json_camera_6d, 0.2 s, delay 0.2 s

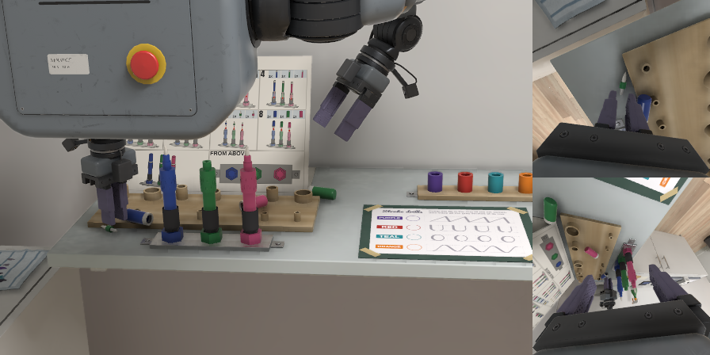R 121 -95 1542, -56 83 8, 31 30 -90, 94. L -286 71 1596, 3 94 34, 64 -28 71, 19. Base. Camera 621, -4 -94 -33
{"right": {"position": [0.121, -0.095, 1.542], "rotation": [0.770, 0.476, 0.425, 0.314, 0.296, -0.902], "gripper": 0.094}, "left": {"position": [-0.286, 0.071, 1.596], "rotation": [-0.767, -0.191, 0.613, 0.641, -0.279, 0.715], "gripper": 0.019}, "base": [0.000, 0.000, 0.000]}

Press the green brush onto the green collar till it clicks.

{"right": {"position": [0.121, -0.095, 1.542], "rotation": [0.770, 0.476, 0.425, 0.315, 0.297, -0.902], "gripper": 0.094}, "left": {"position": [-0.286, 0.091, 1.602], "rotation": [-0.772, -0.189, 0.606, 0.634, -0.281, 0.720], "gripper": 0.019}, "base": [0.000, 0.000, 0.000]}
